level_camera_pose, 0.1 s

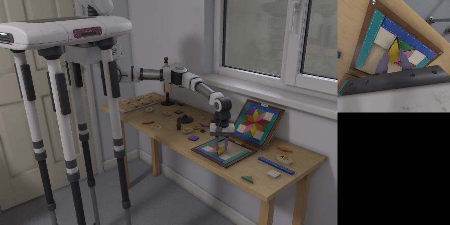R 229 698 1296, 0 100 1, -99 0 11, 30. Base. Camera 741, -1 36 93, 100 4 0
R557675574500600501401500511030 B500500500

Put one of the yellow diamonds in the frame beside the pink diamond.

R557676574500600501401499511027
